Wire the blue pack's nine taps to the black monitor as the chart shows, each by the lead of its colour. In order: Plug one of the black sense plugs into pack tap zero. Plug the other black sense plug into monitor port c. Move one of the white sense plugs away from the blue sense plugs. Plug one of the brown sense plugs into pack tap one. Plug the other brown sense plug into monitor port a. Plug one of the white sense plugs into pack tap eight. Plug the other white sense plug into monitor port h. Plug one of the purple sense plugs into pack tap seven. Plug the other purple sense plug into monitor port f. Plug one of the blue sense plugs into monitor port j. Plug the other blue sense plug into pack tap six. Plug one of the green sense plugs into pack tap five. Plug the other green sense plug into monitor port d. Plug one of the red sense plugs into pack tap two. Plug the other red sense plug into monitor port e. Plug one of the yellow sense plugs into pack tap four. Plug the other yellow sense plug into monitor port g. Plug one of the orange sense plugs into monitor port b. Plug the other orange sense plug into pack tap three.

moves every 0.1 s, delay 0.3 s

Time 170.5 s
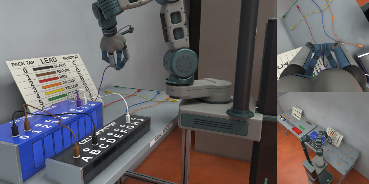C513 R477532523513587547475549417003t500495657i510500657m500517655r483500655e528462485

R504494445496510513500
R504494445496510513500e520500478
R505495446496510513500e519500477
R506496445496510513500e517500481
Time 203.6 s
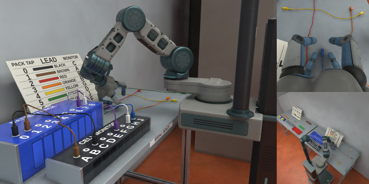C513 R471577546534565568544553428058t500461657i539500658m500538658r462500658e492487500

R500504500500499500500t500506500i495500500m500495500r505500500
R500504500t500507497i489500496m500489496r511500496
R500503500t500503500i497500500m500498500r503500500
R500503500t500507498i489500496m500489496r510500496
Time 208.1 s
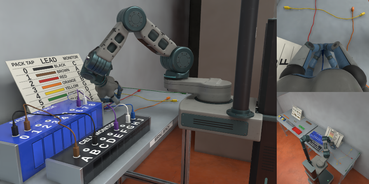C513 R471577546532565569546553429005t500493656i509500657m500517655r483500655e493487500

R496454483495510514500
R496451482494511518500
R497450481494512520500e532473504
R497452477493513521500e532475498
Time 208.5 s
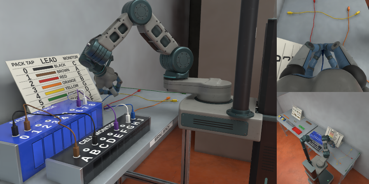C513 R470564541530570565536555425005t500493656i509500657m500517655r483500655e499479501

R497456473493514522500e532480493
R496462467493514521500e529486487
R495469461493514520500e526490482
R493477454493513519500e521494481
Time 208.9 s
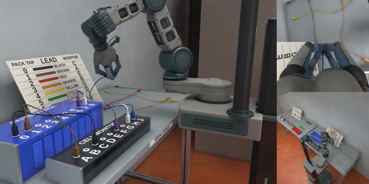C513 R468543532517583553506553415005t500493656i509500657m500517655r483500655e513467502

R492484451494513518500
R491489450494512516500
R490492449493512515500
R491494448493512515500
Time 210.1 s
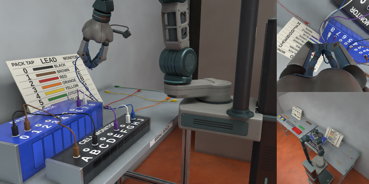C513 R456525470469591529433501426005t500493656i509500657m500517655r483500655e531462484

R482538491490512515500
R487538500492509511500
R492535503494506508500
R496528503496504505500
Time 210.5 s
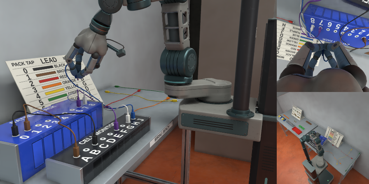C513 R448533455452584525422472444005t500493656i509500657m500517655r483500655e530463480

R498522503
R500514502499501501500
R500508502
R500503501
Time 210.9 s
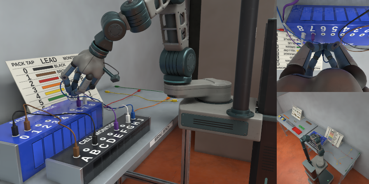C513 R444548455444580523421458455005t500493656i509500657m500517655r483500655e527464478

R500501501
hold
hold
hold
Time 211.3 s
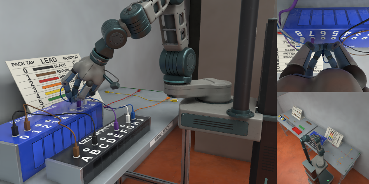C513 R444552455444579523421457456005t500493656i509500657m500517655r483500655e525464477

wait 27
R504500497500500499500
R508500494
R511501491499500498500
R512503491499500498500
R508507494
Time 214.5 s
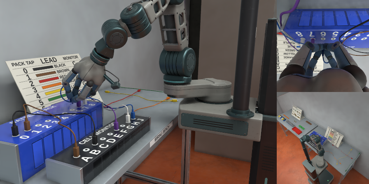C513 R445552455444580523421457456005t500493656i509500657m500517655r483500655e526464477

R502510498500500499500
R496509504
R492504508
R490501509
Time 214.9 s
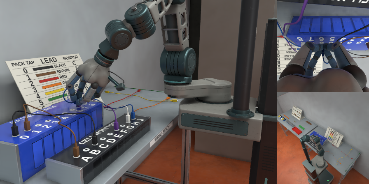C513 R449554451446581522420459457005t500493656i509500657m500517655r483500655e527464476

R490500508
R494500505
hold
R500499500
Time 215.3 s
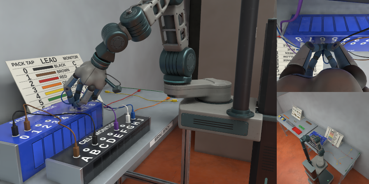C513 R445556454446581523420459457005t500493656i509500657m500517655r483500655e525465476

hold
hold
hold
R500500500
R499502499
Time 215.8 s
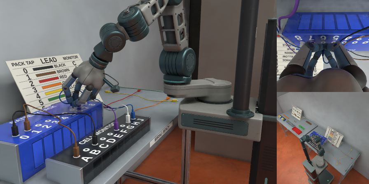C513 R444556455446581522420459457005t500493656i509500657m500517655r483500655e524465477

R498504499
R499504499
R500503500
R500503500499500499500
R500503500499500498500
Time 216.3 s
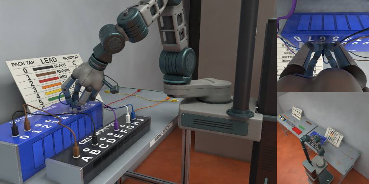C513 R444557455447581522420459457005t500493656i509500657m500517655r483500655e523465476

R500503500498500496500
R500503500497500493500
R499504501496500489500
R499505501495499487500
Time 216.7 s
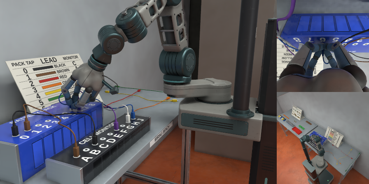C513 R444558455448583522419460457005t500493656i509500657m500517655r483500655e523465476

R499507501495499487500
R499509501495499488500
R499501500500500500500
R501500500
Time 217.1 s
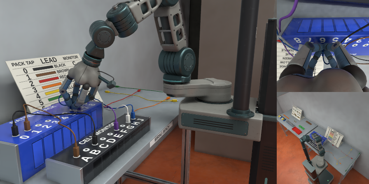C513 R444558455460590516414469459005t500493656i509500657m500517655r483500655e520465479

R501500499
hold
hold
hold
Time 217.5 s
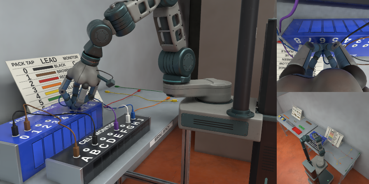C513 R444558455461591516414470460005t500493656i509500657m500517655r483500655e520466480

hold
R501501500499500498500
R501504500498500494500
R500506500497500491500
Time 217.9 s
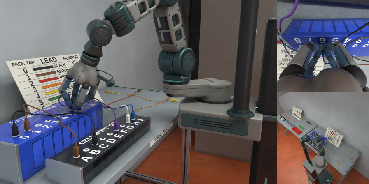C513 R444558455461591516414470460005t500493656i509500657m500517655r483500655e520466480

R500508500496499489500
R501507501496499491500r527500483
R500506501498500495500
hold
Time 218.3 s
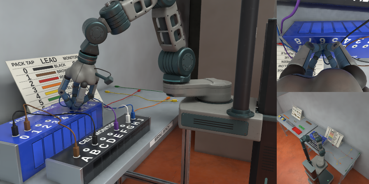C513 R444559455469594513411476461005t500493656i509500657m500517655r483500655e518466480

R501507500
R501507500500499498500
hold
hold
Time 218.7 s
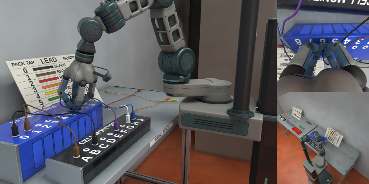C513 R444559455474596510410479461005t500493656i509500657m500517655r483500654e516467482

hold
hold
hold
hold
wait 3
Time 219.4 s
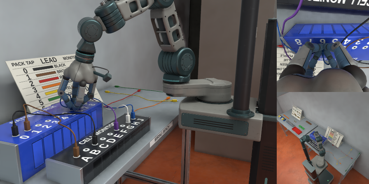C513 R444559455474596510410480461005t500493656i509500657m500517655r483500654e516467482

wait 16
R499501500500500500500t500520487i469500476m500473483r526500484
R500504500500500499500t500511492i479500485m500481489r519500490
R500507500t500496498i498500495m500495498r505500498
Rt500487501i511500500m500504502r497500502
Rt500487502i512500501m500505503r496500503
Rr496500503
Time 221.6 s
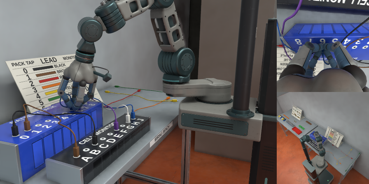C513 R444559455474596510410479461005t500493656i509500657m500517655r483500655e516466482

Rt500492502i509500502m500503502
Rt500491503i509500503m500501500
R501504501500500499500t500490504i510500504
R501502501t500490504i510500504
